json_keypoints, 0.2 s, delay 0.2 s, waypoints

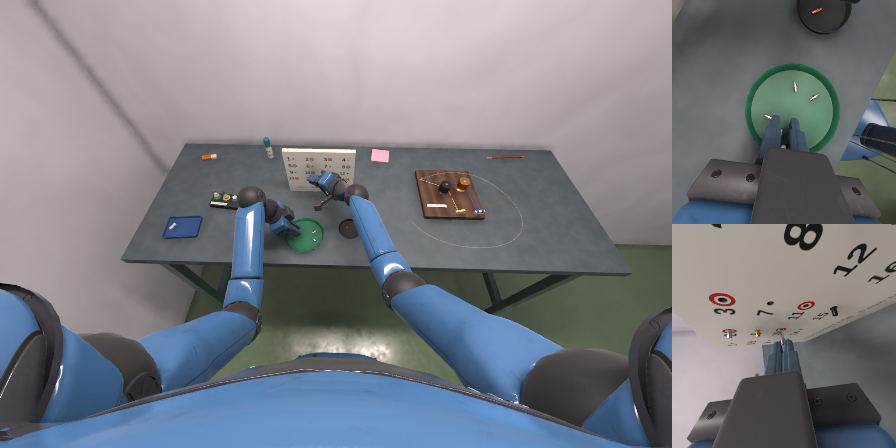R 727 106 104, 64 68 -36, 0 -47 -88, 4. L 553 155 30, 12 -41 -91, -96 -29 0, 14. Camera 101 2 759, 55 2 -83, 3 -100 0
{"right": {"points": [649.6, 24.8, 147.9, 726.5, 111.6, 114.8, 726.5, 100.4, 94.0]}, "left": {"points": [538.3, 203.8, 139.0, 536.8, 150.1, 30.4, 569.0, 159.9, 30.3]}}

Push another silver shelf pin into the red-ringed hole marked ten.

{"right": {"points": [658.3, 24.6, 147.3, 735.8, 110.4, 113.7, 735.8, 101.1, 96.0]}, "left": {"points": [538.6, 203.8, 136.8, 537.2, 150.1, 28.2, 569.4, 160.0, 28.1]}}
